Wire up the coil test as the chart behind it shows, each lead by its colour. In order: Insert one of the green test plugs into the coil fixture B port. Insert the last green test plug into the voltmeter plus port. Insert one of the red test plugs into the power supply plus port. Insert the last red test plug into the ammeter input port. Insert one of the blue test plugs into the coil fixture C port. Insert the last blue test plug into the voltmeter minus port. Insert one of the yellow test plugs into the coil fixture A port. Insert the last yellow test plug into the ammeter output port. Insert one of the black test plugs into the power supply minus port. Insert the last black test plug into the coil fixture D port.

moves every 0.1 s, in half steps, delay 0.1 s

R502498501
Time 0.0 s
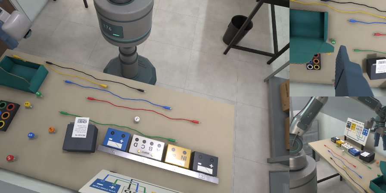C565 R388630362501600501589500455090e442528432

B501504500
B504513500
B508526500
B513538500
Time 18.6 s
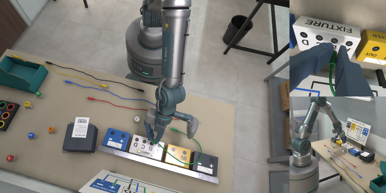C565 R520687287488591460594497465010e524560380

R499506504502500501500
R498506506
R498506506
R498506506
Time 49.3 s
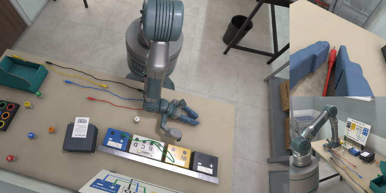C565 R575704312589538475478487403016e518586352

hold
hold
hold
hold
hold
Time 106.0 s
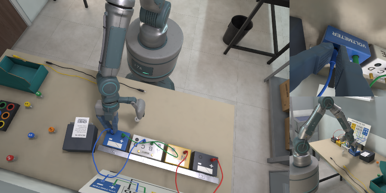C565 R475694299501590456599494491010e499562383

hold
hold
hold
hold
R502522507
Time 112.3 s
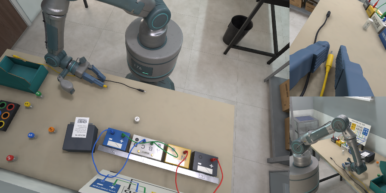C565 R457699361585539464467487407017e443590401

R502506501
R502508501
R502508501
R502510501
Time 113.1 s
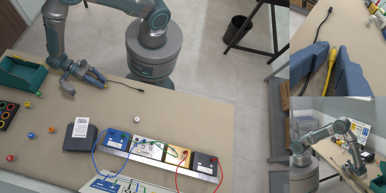C565 R457704361585538465467487406017e442593400

hold
hold
hold
hold
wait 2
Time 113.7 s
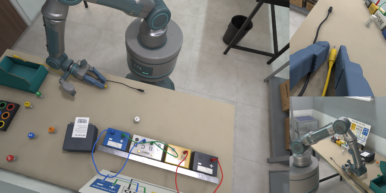C565 R457704361585539465467487406017e442593400

R504502501
R504504501499500502490
hold
hold
hold
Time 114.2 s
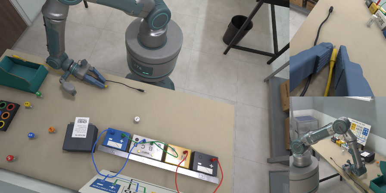C565 R458704361585539465467487406010e442593401

hold
R501504498500500500497
R501504498500500500497
R503504499499500502497
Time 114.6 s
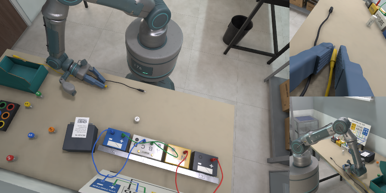C565 R458704361586538465467487406010e441593400

hold
hold
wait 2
R503488499
R503472497501500503500
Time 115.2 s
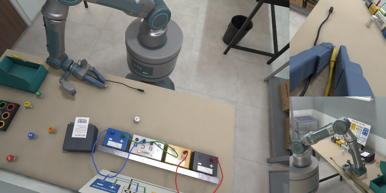C565 R458703361585538465467486406010e442593401

R516446491498494510500
R531430484493488519500
R548426473490484526500
R557430467489480530500
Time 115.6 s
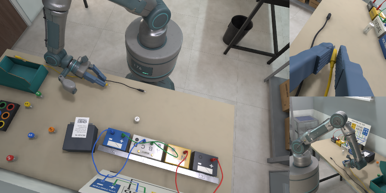C565 R461693358583545468474481405010e449584400

R561436463488478532500
R563438461486478533500
R566442460486480533500
R568444461486480533500
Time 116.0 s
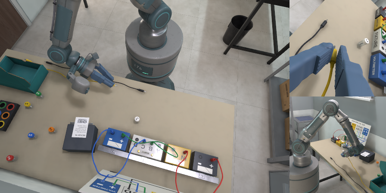C565 R473681351575561475494469405010e469567399

R571450458488480532500
R572456454488480532500
R575466453486480533500
R579476454486480533500
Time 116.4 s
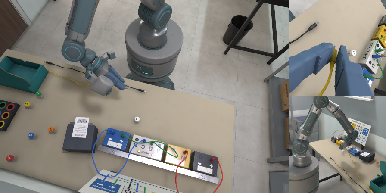C565 R488672342562576480516462409010e490555403

R581484453486480533500
R580488450488480534500
R578492450486478533500
R578494450486478531500
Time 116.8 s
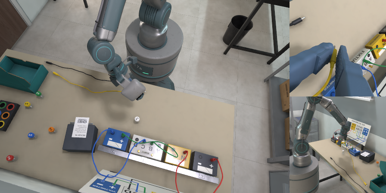C565 R504669332545587480538461416010e506550407

R575498447486480531500
R569498440486480533500
R560500430486480533500
R549500424486480533500
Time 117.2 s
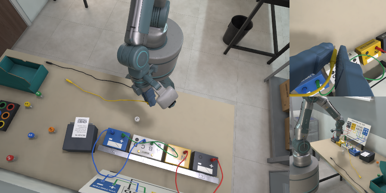C565 R519669320527594478559465427010e515548408

R537504418486480531500
R525506413486478533500
R515510412486478533500
R511514412486480533500
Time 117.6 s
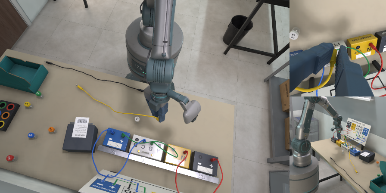C565 R526670303509596472576475440010e520551400

R512526419486480533500
R514540426486480533500
R510550448487482529500
R500552470490486522500
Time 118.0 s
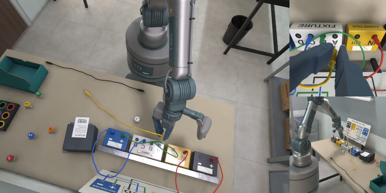C565 R529677287492593464588490453010e526556387

R493542489493492512500
R493528495
R496512501499500502497
R497504501
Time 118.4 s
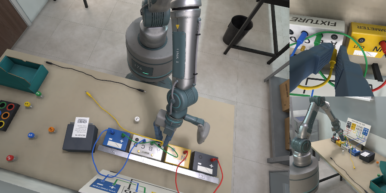C565 R528685284486591460591495458010e528561379

hold
hold
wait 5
R499496504
R497496503
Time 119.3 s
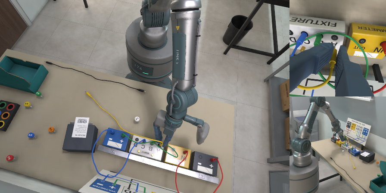C565 R528685284486591460591495458010e528561379

R497496503
hold
hold
hold
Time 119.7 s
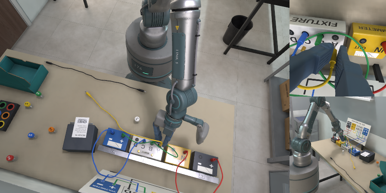C565 R528685284486591460591495458010e528561379

R499498504
R500504506
R500506506501500498500
R500508506
R499508504
R498508506
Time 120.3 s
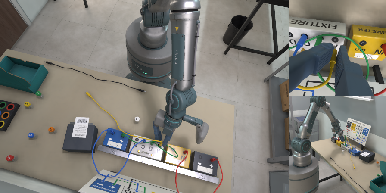C565 R528687284487591460591495458010e528561379

R500508506
R500508506
R501508504500500500497
R497508501500500500497
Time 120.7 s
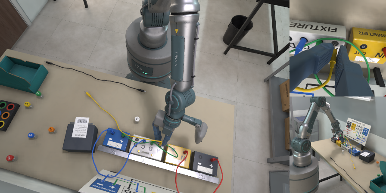C565 R528689285487591460591495458010e528562377

R498508499500500500497
R498508499500500500497
R499508502500500500497
R499508502
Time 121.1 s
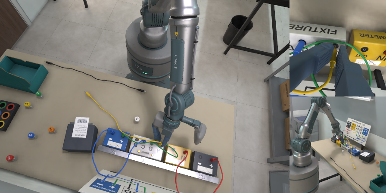C565 R528691285487591461591495458010e528563376

R499508504
R499498502500500500497
R499496502500500500497
hold
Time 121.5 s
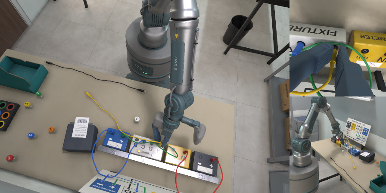C565 R528692284487591460591495458010e528564375

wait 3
R501498504500500500500
R500504506
R500510506
R500514506
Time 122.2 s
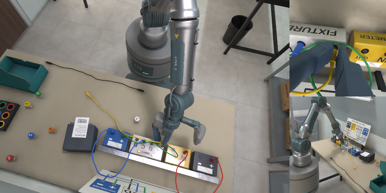C565 R528692284487591460591495458010e528564375

R500516506
R500518506503500499495
R500522506
R497526508
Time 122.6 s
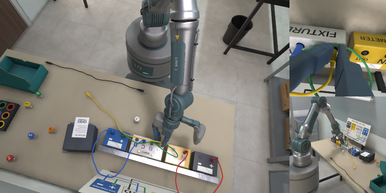C565 R528693285486590460591495458010e529564375

hold
R499518508
hold
hold
